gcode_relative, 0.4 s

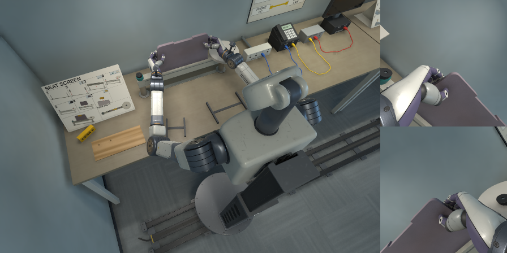R 768 -133 1079, 58 81 -7, 82 -58 4, 19, tips 17 45 120, 21 79 125, 4 77 125, -12 80 122, -28 88 109. L 769 132 1078, 57 -82 -6, -82 -56 -4, 19, tips 16 -44 120, 21 -78 125, 4 -78 125, -13 -80 122, -28 -84 109. Base. Camera -175 377 1962, 45 -20 -87, -40 -92 1

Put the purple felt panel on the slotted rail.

T1 G91 G1 X0.2 Y-0.8 Z0.4 A0.0 B-0.2 C-0.3 S54.2
T1 M100 (thumb) -1.7 -26.2 2.9
T1 M100 (index) 0.1 4.8 0.0
T1 M100 (middle) 0.0 1.2 0.1
T1 M100 (ring) 0.4 0.8 0.1
T1 M100 (little) -0.2 -0.8 0.5
T2 G91 G1 X0.0 Y0.0 Z0.0 A0.0 B0.0 C0.0 S53.0
T2 M100 (thumb) -0.9 26.4 3.0
T2 M100 (index) 0.0 -4.1 0.0
T2 M100 (middle) -0.1 -1.9 0.1
T2 M100 (ring) 0.0 -0.8 -0.5
T2 M100 (little) -0.3 -5.3 0.6
